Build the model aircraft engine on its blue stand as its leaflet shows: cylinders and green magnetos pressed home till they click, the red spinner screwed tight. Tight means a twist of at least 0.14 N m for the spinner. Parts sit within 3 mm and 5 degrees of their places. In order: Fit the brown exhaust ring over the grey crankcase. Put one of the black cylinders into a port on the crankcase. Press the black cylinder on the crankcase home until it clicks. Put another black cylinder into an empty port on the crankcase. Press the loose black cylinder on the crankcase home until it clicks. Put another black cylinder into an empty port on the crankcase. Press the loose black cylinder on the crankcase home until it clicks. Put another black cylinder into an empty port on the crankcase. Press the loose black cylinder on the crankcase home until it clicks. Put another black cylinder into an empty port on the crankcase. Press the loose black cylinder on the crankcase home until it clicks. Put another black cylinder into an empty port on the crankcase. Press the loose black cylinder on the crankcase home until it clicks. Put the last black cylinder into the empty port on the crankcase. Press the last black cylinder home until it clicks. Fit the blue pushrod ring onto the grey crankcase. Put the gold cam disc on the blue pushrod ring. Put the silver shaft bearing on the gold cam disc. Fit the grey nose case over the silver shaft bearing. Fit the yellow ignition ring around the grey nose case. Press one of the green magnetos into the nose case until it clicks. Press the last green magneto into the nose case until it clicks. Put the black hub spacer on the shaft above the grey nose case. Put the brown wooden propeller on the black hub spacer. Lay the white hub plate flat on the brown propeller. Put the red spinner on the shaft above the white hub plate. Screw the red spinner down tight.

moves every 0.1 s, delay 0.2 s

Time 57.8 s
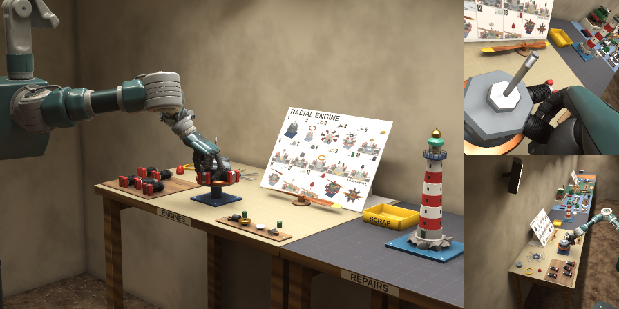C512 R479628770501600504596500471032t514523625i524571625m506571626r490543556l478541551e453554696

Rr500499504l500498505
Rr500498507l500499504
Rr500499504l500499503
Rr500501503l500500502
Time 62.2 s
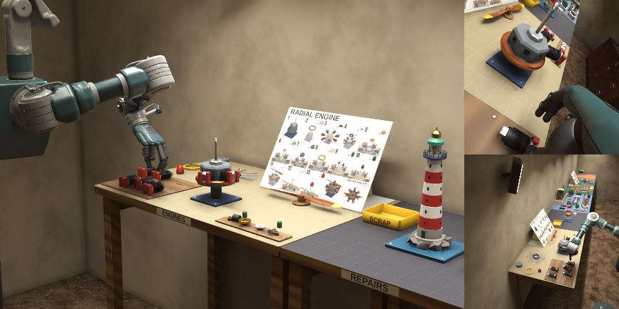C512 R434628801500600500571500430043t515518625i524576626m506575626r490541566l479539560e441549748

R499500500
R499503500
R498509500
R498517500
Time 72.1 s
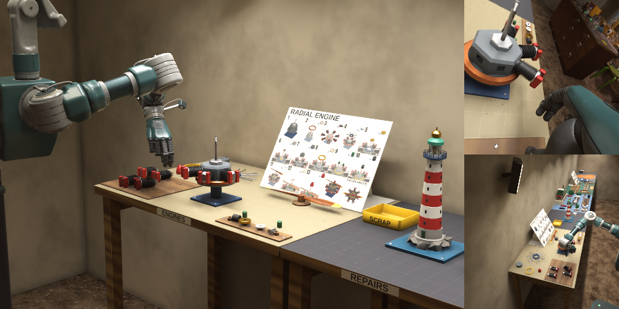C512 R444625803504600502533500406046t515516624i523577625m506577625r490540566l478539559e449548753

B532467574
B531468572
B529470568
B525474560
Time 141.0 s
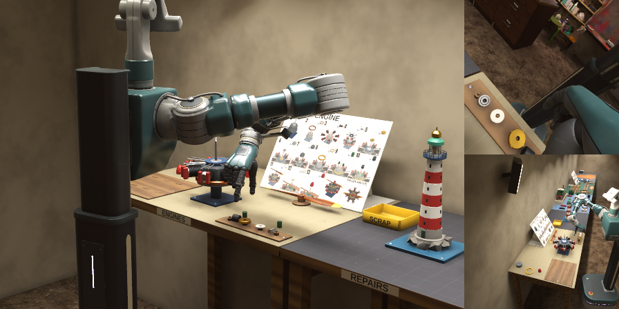C512 R507629720499600497455497411058t516497624i515596625m506544574r490540566l478539560e558554683

R499500500500500500500
hold
Rt499499500i501501500m500500504
R499499500t499496500i504505500m499505523
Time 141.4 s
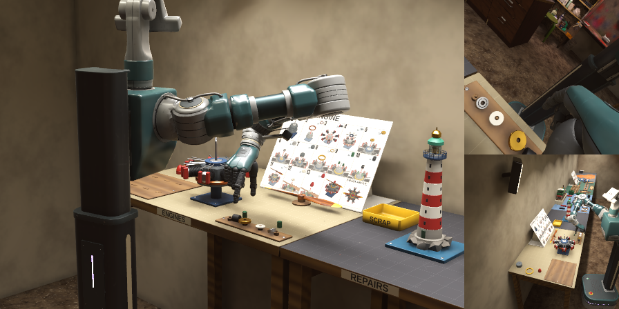C512 R508630719498600497451497413058t516497624i515596625m506544574r490540566l478539560e559554682

Rt500493499i506508499m499523542
Rt500492499i507507499m500554543
Rm501554525
Rm501534506
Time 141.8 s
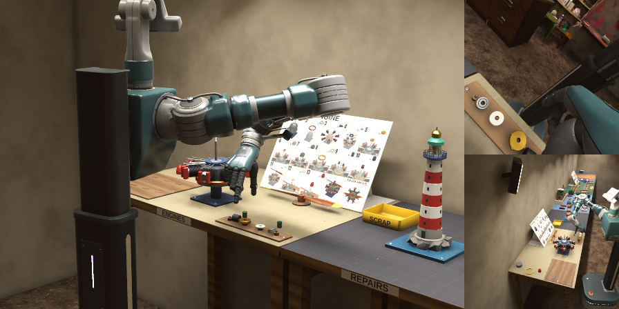C512 R508630719498600497451497413073t515492624i520603625m505557610r490540566l478539560e559554682

Rm501515500
hold
Rm500503500
Rt500507502i500497501m500498500
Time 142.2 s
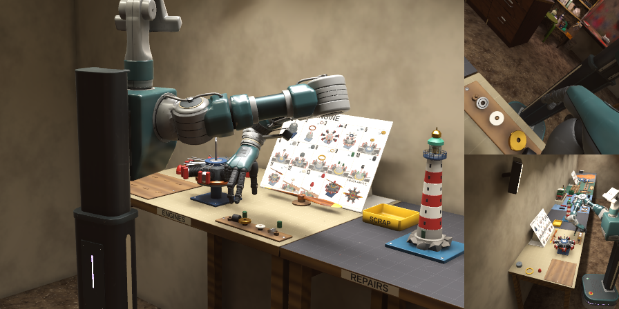C512 R508630719498600497451497413096t515488623i524606624m506603625r490540566l478539560e559554682

R499503500t500513501i500492501m500492499
R499507500t500515501i500489501m500489500
R499508499t500511500i500488500m500488500
R499508499t500510500i500489500m500488500
R499508500t500511500i500489500m500488500
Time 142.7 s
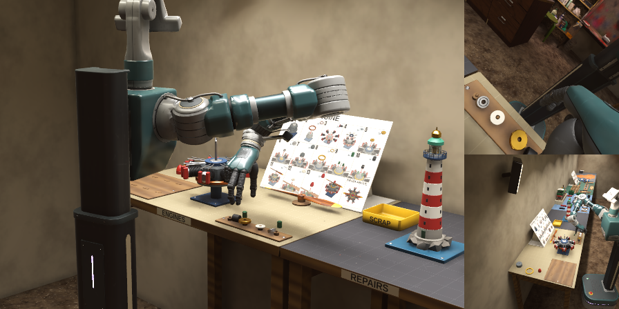C512 R508631719498600497451497413082t515500625i524597626m506598625r490540566l478539560e559555682

R499508500t500506500i500489500m500488500
R499508500t500504500i500496500m500495500
R499508500t500498500i500501500
R499509500t500505499i500498499m500498499
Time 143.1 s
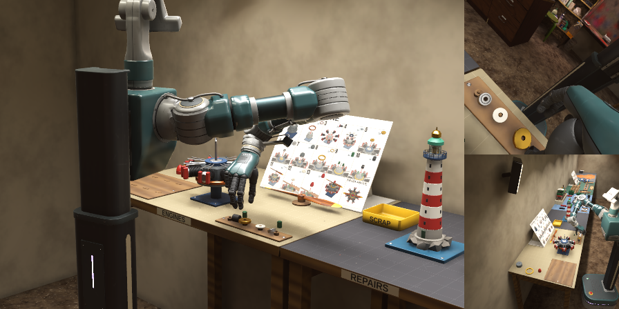C512 R508635719498600497451497413055t515512625i524582626m506583625r490540566l478539560e559557683

R499511500t500501500i500497500m500498500e501510501
R499515500t500503500m500497500e502516499
R499518500t501511499i500494500m500494499r500501498l500500498
R499519499t500501500i500500499m501500500r500500501l501500500
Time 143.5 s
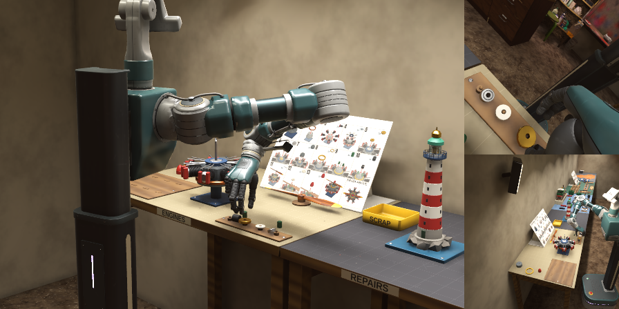C512 R508639719498600497451497413050t515515624i524579625m506579625r490540566l478539560e559559684

R499517500t500497500i500501500m500502500r500500501
R499510500l500500501
hold
hold
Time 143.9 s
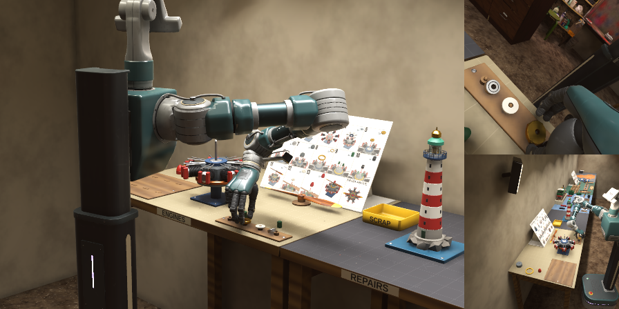C512 R508647719498600497451497413045t515518624i524578625m507578625r490540566l479539559e559564686

Rt500503500i500497500m500498500
Rt500506500i500495500m500496500
Ri500495500m500496500
Rt500504500i500495500m500496500
Rt500504500i500495500m500496500
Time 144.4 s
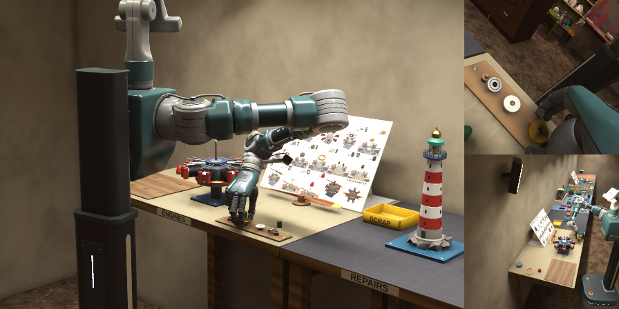C512 R508648719498600497451497413046t515516624i524577626m506578625r490540566l478539560e559565686

Rt500504500i500494500m500496500
Rt500504500i500494500m500496501
Rt500499500i500499500m500496501
Rm500495500
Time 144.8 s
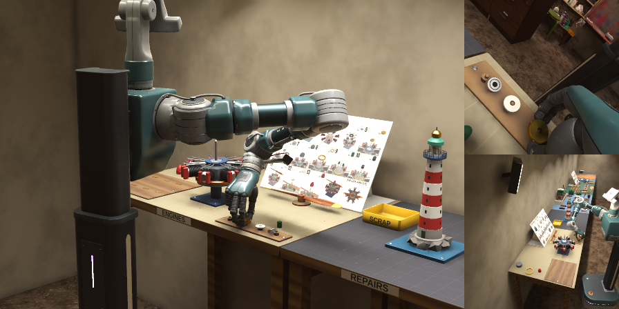C512 R508648719498600497451497413033t515522624i524569626m506572625r490540566l478539560e559565686

Rm500497500
Rt500509499i500494499m500498499r500500499
Rt501515497i499492498m500496498r500500497l501500497
R499499499t501513498
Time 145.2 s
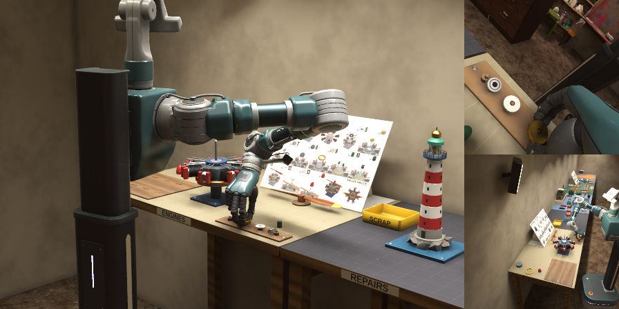C512 R508648719498600497451497413032t515521625i524568626m506568626r490540566l478539560e559565686

R499492499t501513497m500495498r500500497
R498483500501500499500t501513497i499493498r500500497l501500498
R497473502t501514497r500500497l501500498
R497465506t501514497i499492498m500494498r500500497l500500498
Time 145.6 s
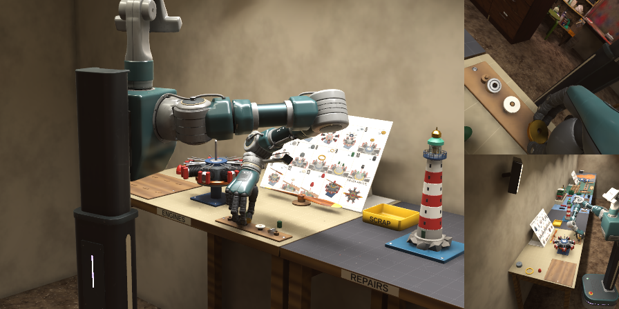C512 R508647719498600497451497413029t515523624i524567625m506568625r490540563l479539557e559564686

R493460520500502500500t502516496i499491498m500493498r500500497l500500498
R488459536499504500500t502518495m500492497l500500498e494479526
R484462547499505500500r500501498l500501498e490479538
R482466552500506500500i498490497e487482541
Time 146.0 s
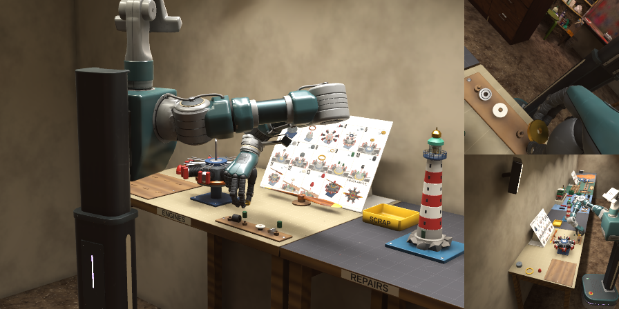C512 R507633723499600499449498414029t515524624i524567625m506568625r490540559l479539554e559559685

R482468553500506500500t502517496r499501498l500501499e485484540
R482467553500506500500
R482468553501506500500
R482468553501506500500r500502499l500501499
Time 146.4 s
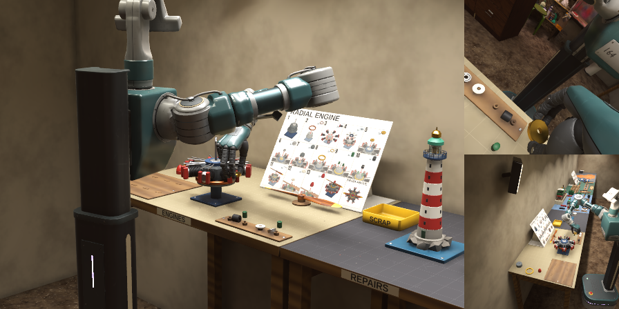C512 R501619742499600498444497417028t515524624i524567625m506568625r490541558l479540552e553550703

R482467553501506500500
R482467552500506500500
R483471549500506499500
R484477544501505499500
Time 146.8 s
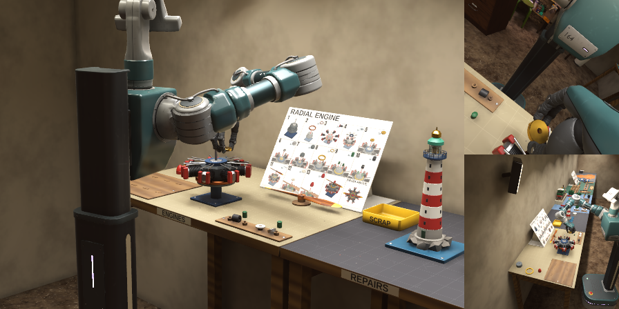C512 R492603767498600498436497424028t515524624i524567625m506568625r490542556l478542551e543545720

R489493530501503500500
R494508515501502500500
R498510505
hold
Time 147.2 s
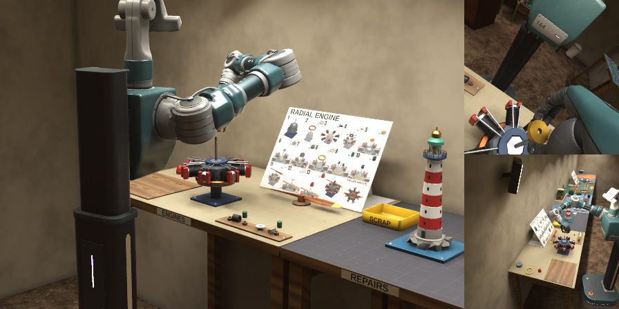C512 R486594786498600498430497428028t515524624i524567625m506568625r490543556l478542551e531543733

hold
hold
hold
R498502499500500499500
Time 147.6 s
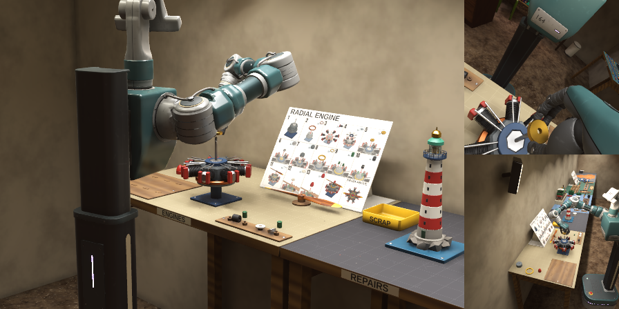C512 R486597787498600498430497429028t515524624i524567625m506568625r490543556l478542551e531544734

R496504498499500499500
R496504498
R498503499
R499502499
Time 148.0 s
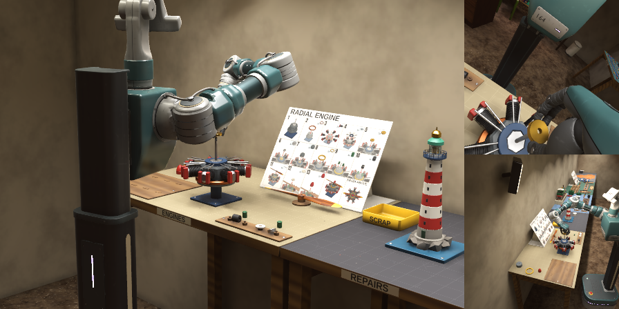C512 R485598787498600497430497429028t515524624i524567625m506568625r490543556l478542551e530545734

R499503499
R499503499
R498503499
R498502499
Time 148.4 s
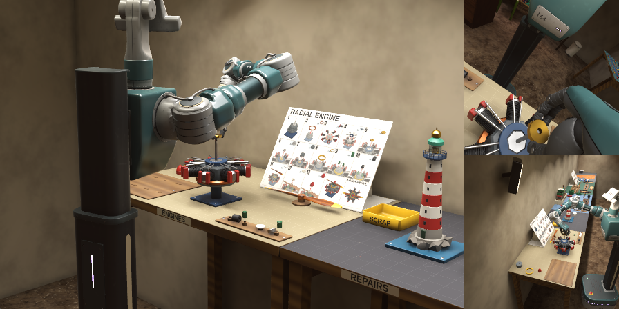C512 R485600787498600497430497429028t515524624i524567625m506568625r490543556l478542551e531545734

hold
R499500500
hold
hold
R498508499e498500502
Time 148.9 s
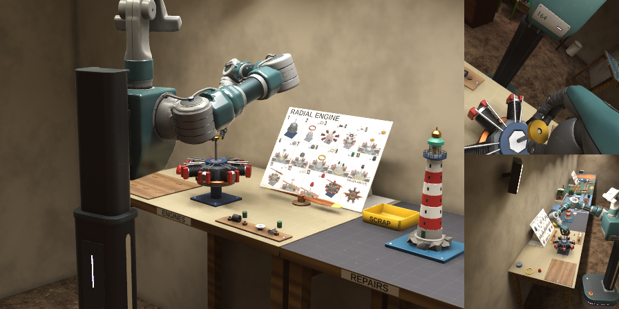C512 R485600787498600497430497429028t515524624i524567625m506568625r490543556l478542551e531546734

R498518499e499505503
R499527500e501513504
R499532499
R499529499
